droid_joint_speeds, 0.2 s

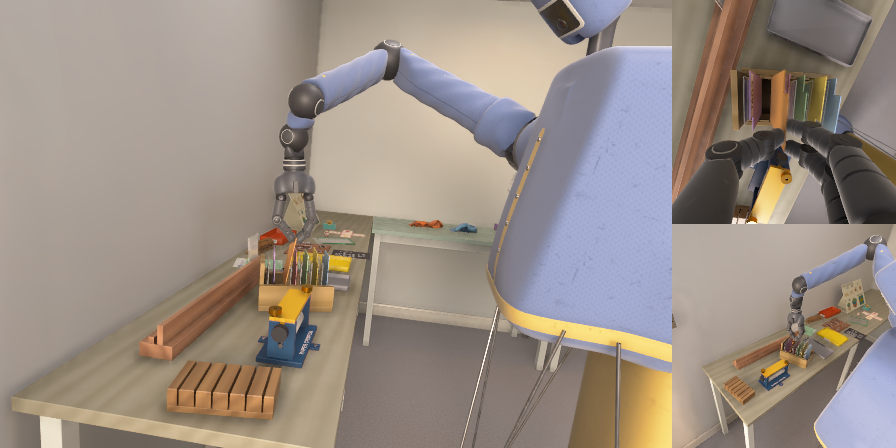R joints 123 26 -126 115 -63 22 -33, 671 -123 209, -7 -4 -100, -89 -45 8, 0, tips 0 -10 176, 15 10 178, -15 10 178. Torso joints 706. Camera 299 844 428, 25 -95 -17, -96 -27 9

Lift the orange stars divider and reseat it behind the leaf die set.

[0.00, -0.01, 0.00, -0.02, 0.01, 0.01, 0.00, 1.00, 0.000, 0.000, 0.000, 0.000, 0.000, 0.000, 0.000, 0.000, 0.000, -0.001]
